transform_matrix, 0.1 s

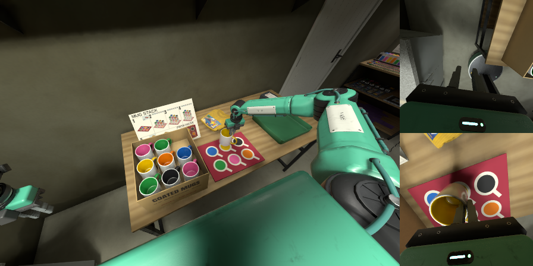R 596 -447 139, 1 0 -100, -11 -99 0, 7. L 408 404 311, 0 0 -100, 1 -100 0, 26. Base. Head -22 48. Camera 129 -29 799, 62 -25 -75, -37 -93 0
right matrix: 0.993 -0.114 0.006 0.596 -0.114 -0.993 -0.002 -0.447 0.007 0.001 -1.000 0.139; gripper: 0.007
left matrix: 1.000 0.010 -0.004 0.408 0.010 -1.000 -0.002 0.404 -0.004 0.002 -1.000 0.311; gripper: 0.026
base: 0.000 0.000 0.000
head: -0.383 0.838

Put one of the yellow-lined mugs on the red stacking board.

right matrix: 0.993 -0.118 0.015 0.589 -0.118 -0.993 0.007 -0.451 0.014 -0.009 -1.000 0.120; gripper: 0.000
left matrix: 1.000 0.010 -0.004 0.408 0.010 -1.000 -0.003 0.404 -0.004 0.003 -1.000 0.311
